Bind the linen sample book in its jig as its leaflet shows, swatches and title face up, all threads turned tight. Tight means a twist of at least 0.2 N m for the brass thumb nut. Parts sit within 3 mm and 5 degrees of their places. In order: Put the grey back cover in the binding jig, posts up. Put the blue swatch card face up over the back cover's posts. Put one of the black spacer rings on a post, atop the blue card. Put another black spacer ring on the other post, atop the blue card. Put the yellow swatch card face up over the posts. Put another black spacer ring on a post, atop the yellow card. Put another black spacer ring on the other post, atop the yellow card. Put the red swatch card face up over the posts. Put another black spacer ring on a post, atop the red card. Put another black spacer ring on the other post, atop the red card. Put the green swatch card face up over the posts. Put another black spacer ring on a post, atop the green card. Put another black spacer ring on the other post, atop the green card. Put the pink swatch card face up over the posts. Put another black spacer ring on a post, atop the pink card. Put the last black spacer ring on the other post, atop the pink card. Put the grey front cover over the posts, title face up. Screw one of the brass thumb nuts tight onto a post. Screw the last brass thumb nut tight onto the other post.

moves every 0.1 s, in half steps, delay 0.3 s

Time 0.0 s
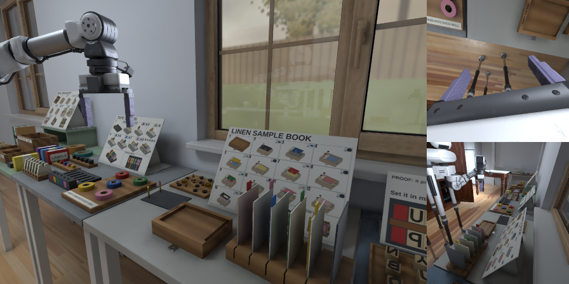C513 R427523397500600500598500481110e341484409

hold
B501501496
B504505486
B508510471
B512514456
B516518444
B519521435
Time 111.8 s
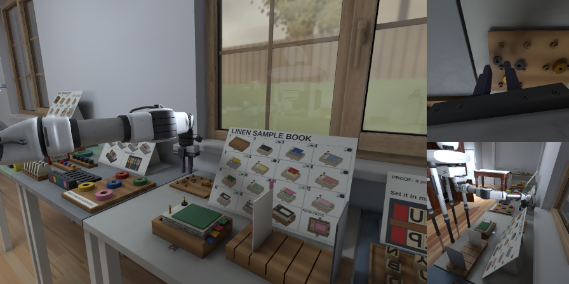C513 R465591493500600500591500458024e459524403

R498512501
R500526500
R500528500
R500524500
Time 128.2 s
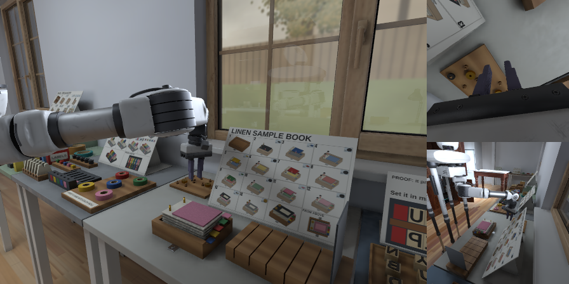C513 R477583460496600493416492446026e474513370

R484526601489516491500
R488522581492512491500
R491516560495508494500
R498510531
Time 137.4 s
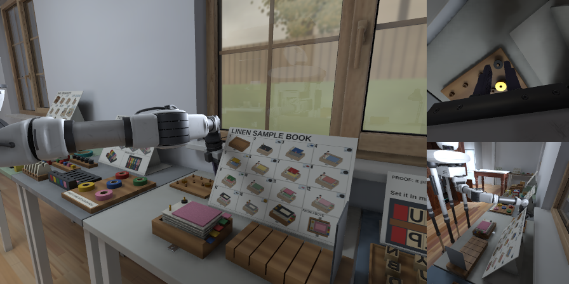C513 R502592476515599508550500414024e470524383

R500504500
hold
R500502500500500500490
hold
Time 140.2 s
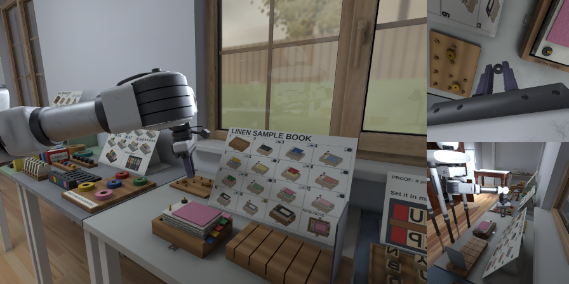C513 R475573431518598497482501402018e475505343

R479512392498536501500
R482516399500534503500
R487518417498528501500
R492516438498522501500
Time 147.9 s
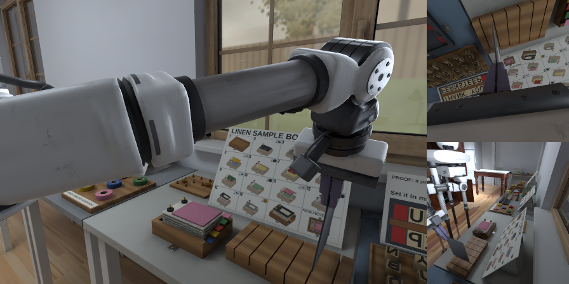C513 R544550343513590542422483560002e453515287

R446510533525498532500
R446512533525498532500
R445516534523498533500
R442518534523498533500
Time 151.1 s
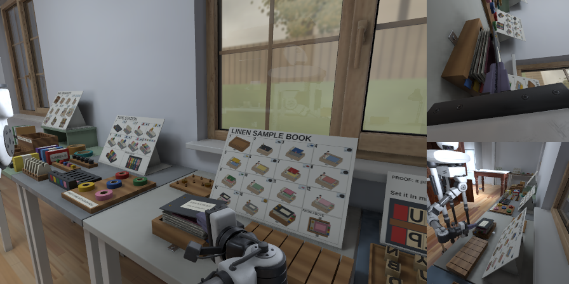C513 R487578377450511586490401507002e435569286

hold
hold
hold
R500500500500500500510
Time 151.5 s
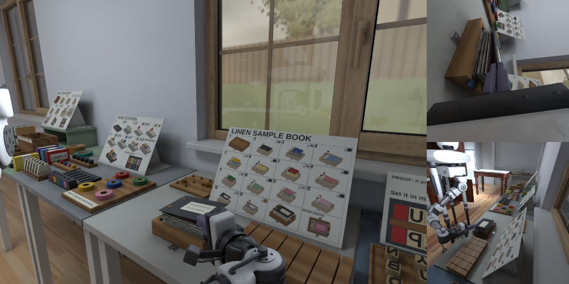C513 R487580377450511586490401507002e434570287

hold
hold
hold
hold
hold
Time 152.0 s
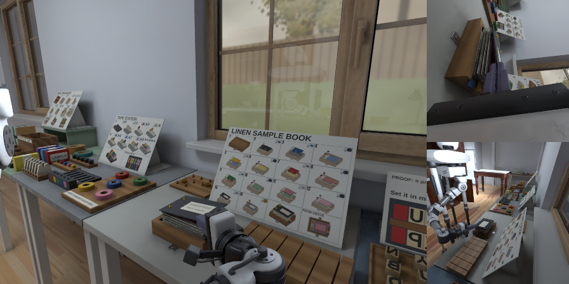C513 R487580377450511586491401507002e434570287

R500500500499500498500
R502498496493500495500e507480489
R505496490488500492500e508470485
R508498485488500492500
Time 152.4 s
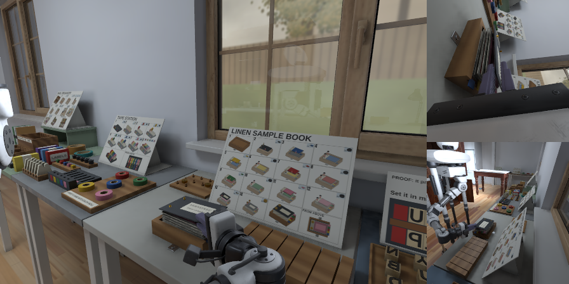C513 R487580377450511586490401507012e434570286

R511504482490500495500
R511504480495500497500
R511500480
R513488478
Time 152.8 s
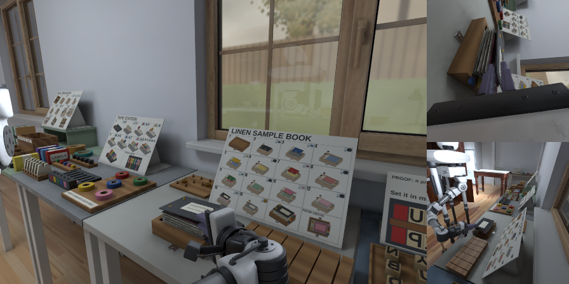C513 R488579375451519585486402514012e436565284

R513482478
R508486485
hold
hold
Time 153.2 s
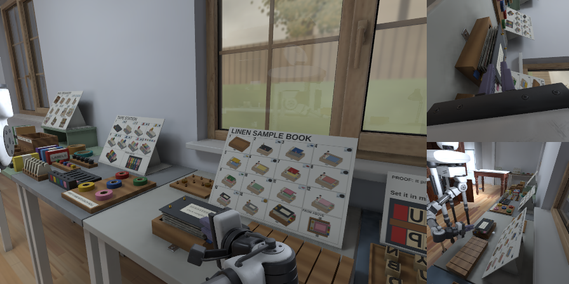C513 R491578371451521585485402516012e437562283

R500496500
R500474500
R500452506500498497520
R497448534497494481500
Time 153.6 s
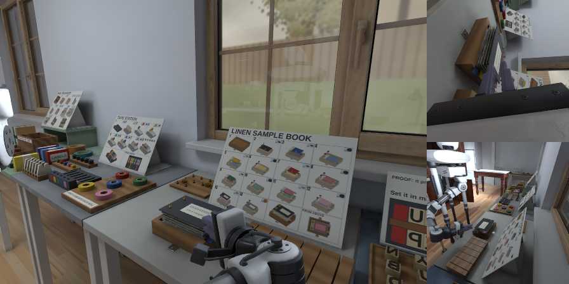C513 R491577370451521585485402516012e437562283

R496458566494490463500
R493474587491484450500
R492488592490480445500
R486500588490472448500
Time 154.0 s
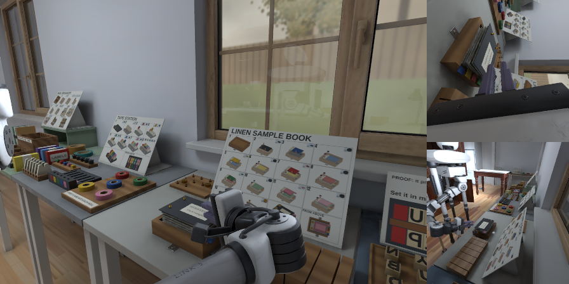C513 R491568376451529582472406517012e440557283

R482510584490466451500
R476516576489462457500
R473522570488458458500
R472524566487456461500
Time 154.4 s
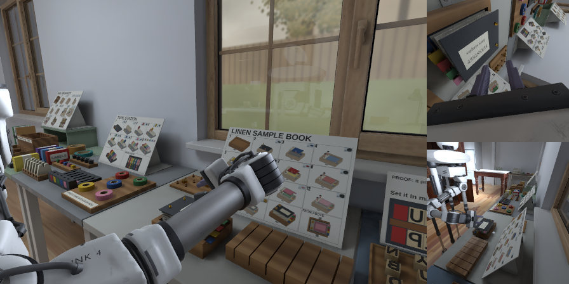C513 R488568396451555567433427511032e452549291

R472524566486456462500
R474524565485456461500
R475522566486456459500
R475522566487456461500
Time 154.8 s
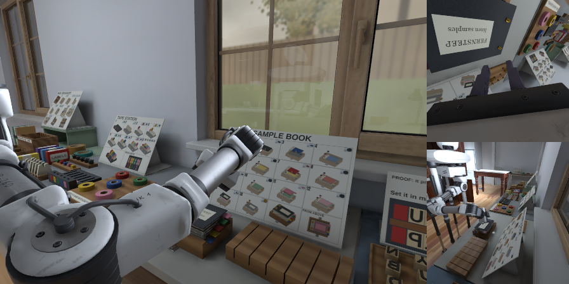C513 R483572408451572549416446495032e463542303

R478522566487456461500
R478522566487456461500
R479520568486456459500
R479520568485456461500
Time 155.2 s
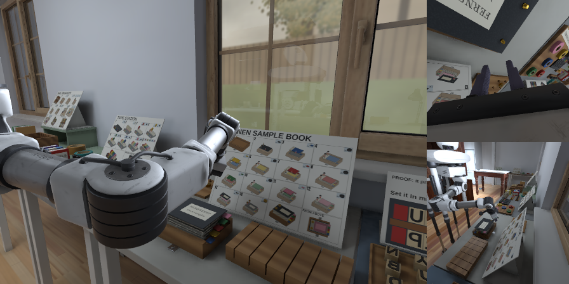C513 R478576422462588526409469471032e472533320

R483520570486456462500
R493522577487458464500
R503524587488462465500
R525524594492474475500
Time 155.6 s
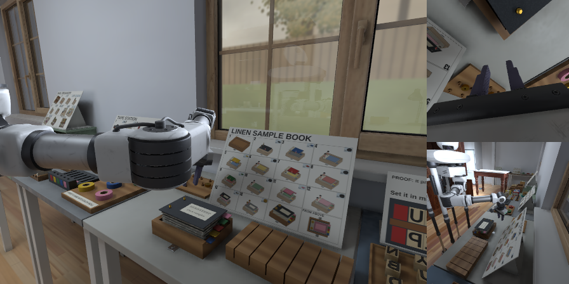C513 R474581436482598508417490445032e477525340

R545526596497486487500
R558526592
R560526585
R551522569
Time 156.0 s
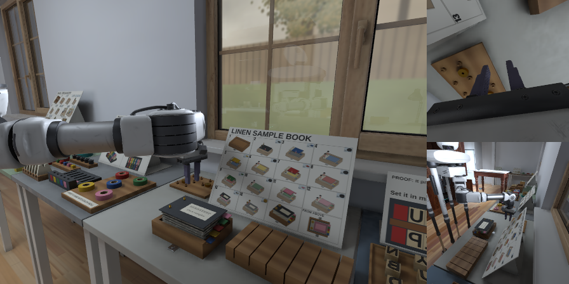C513 R478586455499600499429499429032e476521364

R537516550
R521508527
R508504509
hold
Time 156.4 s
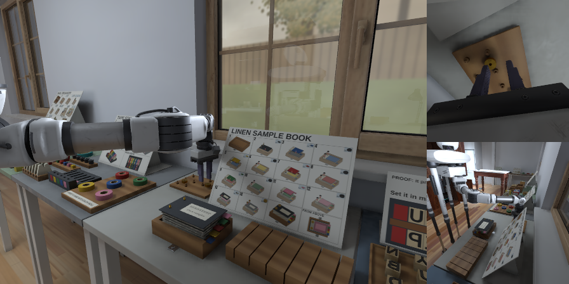C513 R488590469500600499430499429032e471524380

hold
R502514499
R502526499
R502530499
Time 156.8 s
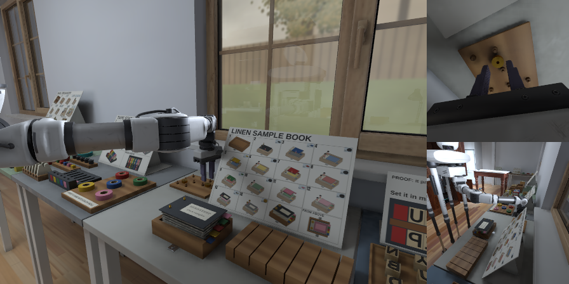C513 R489590471500600500430500429032e471525382

R500524500
R500516500
R500510500
hold
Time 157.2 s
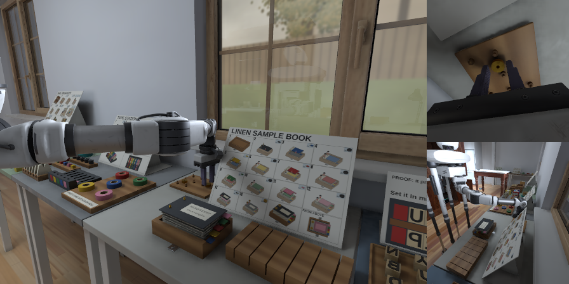C513 R489596470500600500429500429032e471527382

R500502500
R500500500500500500481
R500502500
hold
hold
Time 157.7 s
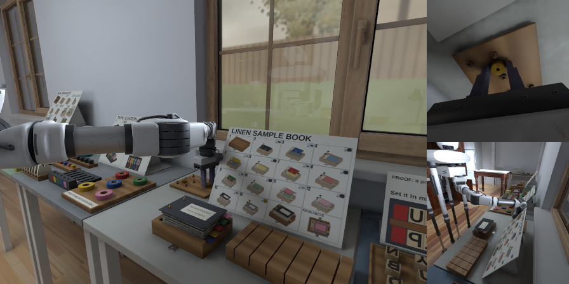C513 R489597470500600500429500429032e471528382

hold
hold
R499478493500494500500
R496456483500482500500
R488450452502454499500
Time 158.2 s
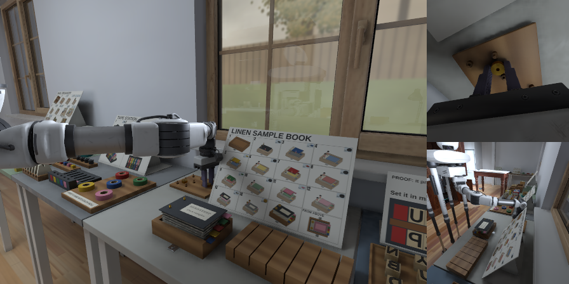C513 R489597470500600500429500429025e471528382

R480462422500426500500
R476472402500410500500
R475474400498404501500
R474474399498404501500
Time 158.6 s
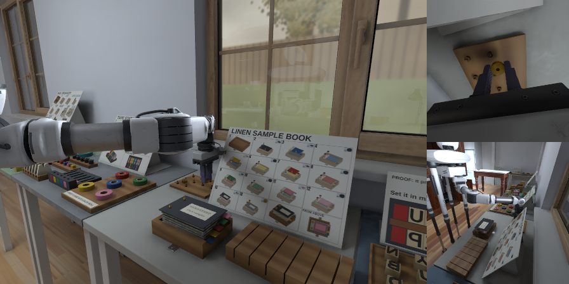C513 R487589461501600501454501411025e474523371

R474474399497404500500
R475474397499404498500
R477474399500404500500
R476476402498406501500e489496404
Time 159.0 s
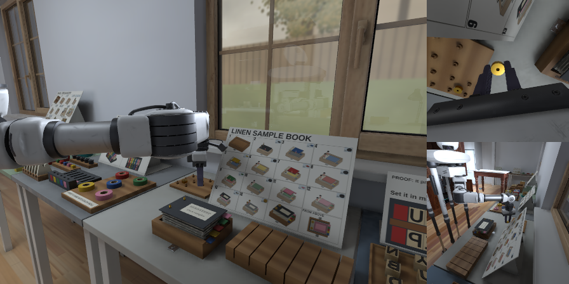C513 R481583438501600500528500404025e477520349

R476478407497410500500
R479482423497426500500
R485486442498446501500
R492492470500470500500
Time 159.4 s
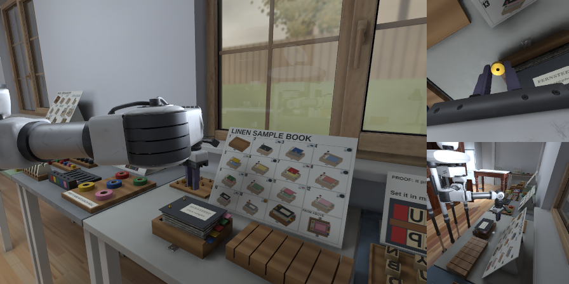C513 R477578421500600500576500435025e475518329

R498498489500488500500
hold
hold
R494506490
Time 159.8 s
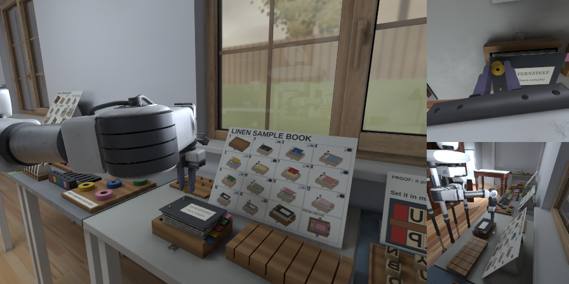C513 R475577413500600500590500456025e473517322

R489514481
R491514484
R498510494
R500508500
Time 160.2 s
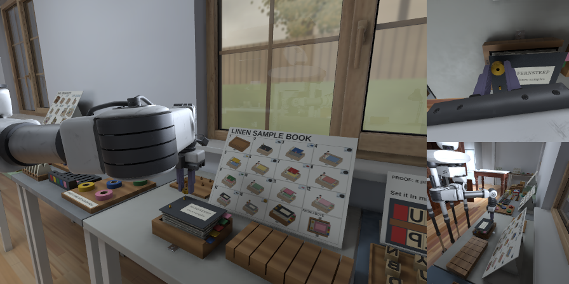C513 R474578410500600500590500456025e472518320

R500506500
R500508500
R500510500
hold
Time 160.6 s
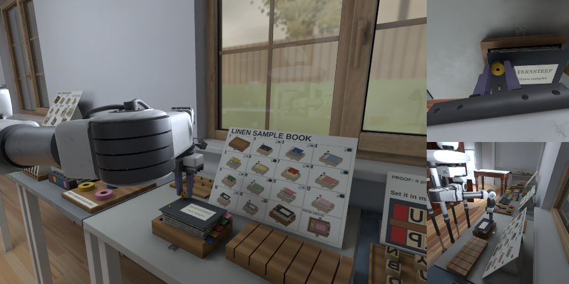C513 R474579410500600500590500456025e472519319

hold
R501502502500546500500
R501502502500590500500
R501502502501614502500
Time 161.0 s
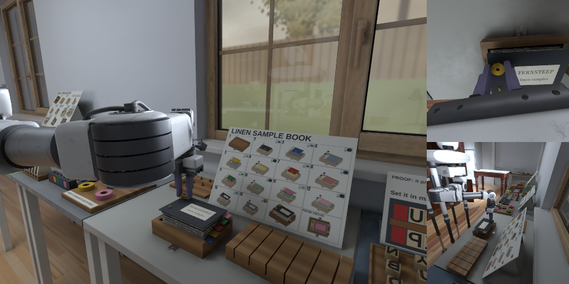C513 R474580410500600500590500456025e472519319

R501502502501616502500e500504500
R501502502501616502500
R501502502501616502500
R501502502501616502500
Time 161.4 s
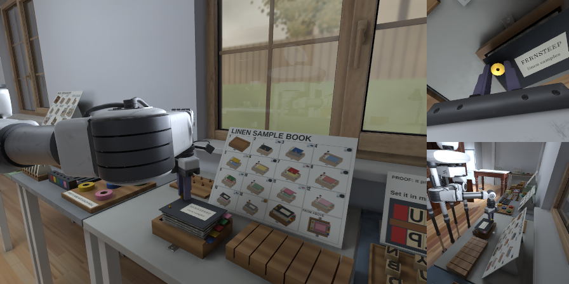C513 R474580410500600500540500408025e472518319

R501502502500616500500
R501502502500616500500
R501502502501618502500
R501502502501618502500
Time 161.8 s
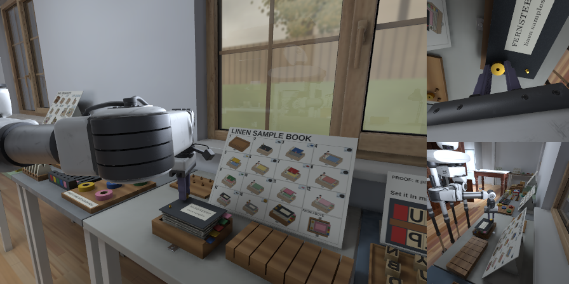C513 R474580410500600500460500408025e472517319

R501502502500616500500e500498500
R501502502500616500500
R501502502500616500500
R501502502500616500500
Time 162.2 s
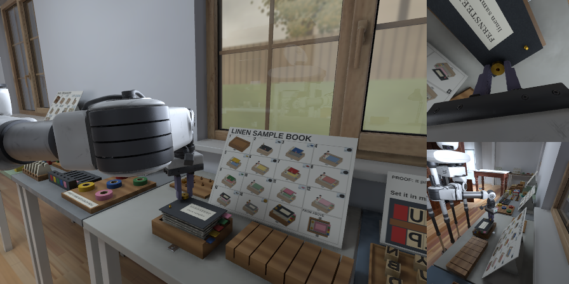C513 R474580410500600500403500476025e472515319

R501502502501616502500
R501502502501616502500
R501502502501616502500e499494498
R501502502500616500500
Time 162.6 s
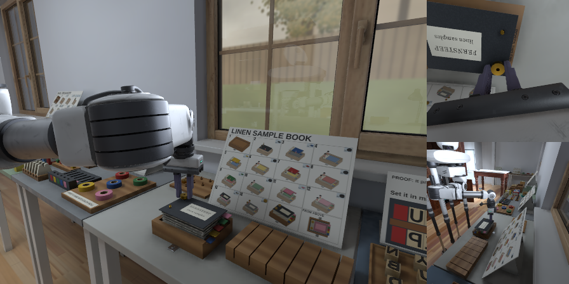C513 R474580410500600500411500546025e472513319

R501502502500616500500
R501502502501616502500e500496503
R501502502501616502500
R501502502501616502500
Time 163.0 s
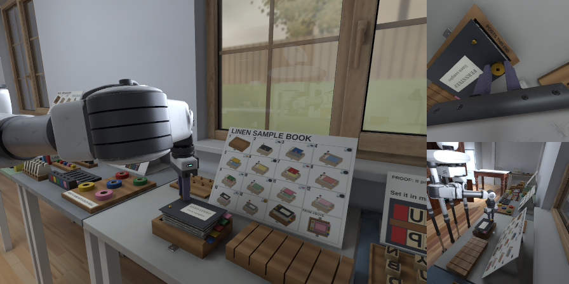C513 R473580410500600500473500596025e471511319

R501502502501616502500
R501502502501616502500
R501502502501610502510
R501502502500576500506
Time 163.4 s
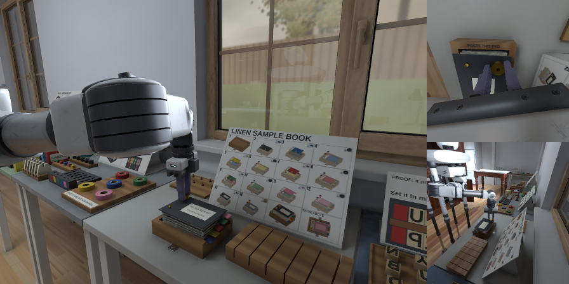C513 R474580410500600500561500579025e471509320

R501502502500538500500
R501502502500512500500
hold
hold
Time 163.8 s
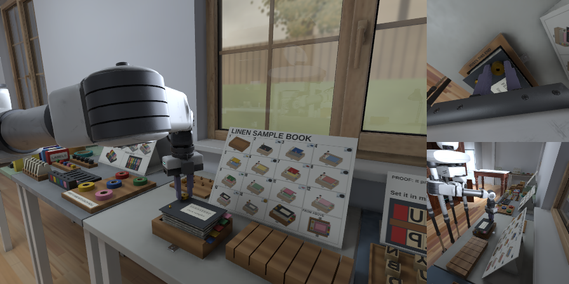C513 R474581410500600500590499544028e471507320

hold
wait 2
R500500500500456500500
R500500500500410500500e502518493
R500500500499386498500
